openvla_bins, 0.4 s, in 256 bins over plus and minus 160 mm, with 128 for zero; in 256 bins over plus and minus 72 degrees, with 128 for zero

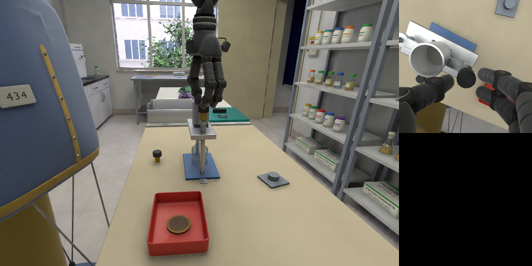R 11 -96 604, -1 94 34, 50 30 -81, 33, tips 0 -29 176, 15 27 178, -15 27 178. Base. Camera 368, 2 -94 -34

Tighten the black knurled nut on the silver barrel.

129 128 128 128 56 103 56 128 128 128 128 128 128 128 128 128 128 128 128
